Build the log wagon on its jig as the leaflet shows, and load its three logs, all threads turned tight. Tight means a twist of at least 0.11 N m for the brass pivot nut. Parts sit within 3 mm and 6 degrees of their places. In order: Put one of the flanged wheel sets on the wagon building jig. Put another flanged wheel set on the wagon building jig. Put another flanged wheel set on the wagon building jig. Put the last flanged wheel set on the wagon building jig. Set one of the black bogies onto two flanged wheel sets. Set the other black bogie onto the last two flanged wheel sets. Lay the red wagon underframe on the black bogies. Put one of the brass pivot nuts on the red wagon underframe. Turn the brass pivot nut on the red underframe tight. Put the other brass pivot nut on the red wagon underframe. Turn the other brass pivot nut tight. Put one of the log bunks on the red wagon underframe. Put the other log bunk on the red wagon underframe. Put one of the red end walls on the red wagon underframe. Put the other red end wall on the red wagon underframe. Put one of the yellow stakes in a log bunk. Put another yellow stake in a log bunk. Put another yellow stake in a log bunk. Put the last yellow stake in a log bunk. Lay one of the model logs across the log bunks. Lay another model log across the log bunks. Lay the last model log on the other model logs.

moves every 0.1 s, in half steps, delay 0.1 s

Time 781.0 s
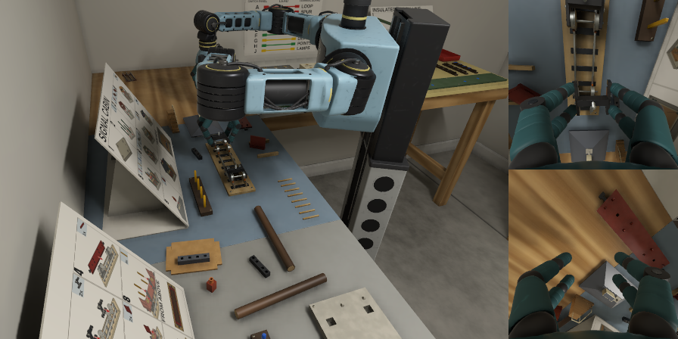C535 R465622555500600500589500455058t519463631i519537631m481537631r481463631e530571595 L479628474495600497406494465045t519530631i519469631m481469631r481530631e487562398

L511522533503506500500
L507514517
hold
hold
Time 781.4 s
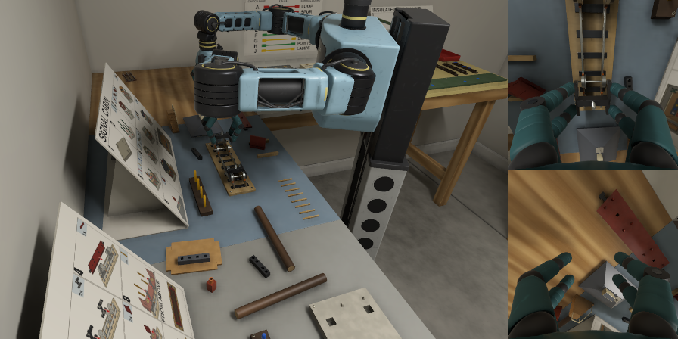C535 R465622555500600500589500455058t519463631i519537631m481537631r481463631e530571595 L481631480495600498405495469045t519530631i519469631m481469631r481530631e485564405

hold
L501500498
hold
L501500496
L501500496
L501500496
hold
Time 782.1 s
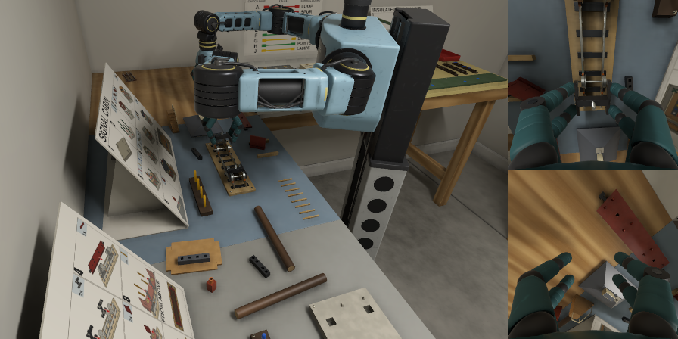C535 R465622555500600500589500455058t519463631i519537631m481537631r481463631e530571595 L481631480495600498405495469045t519530631i519469631m481469631r481530631e485564405

hold
L501502498
L500506497e499496507
L498510499
L498512499
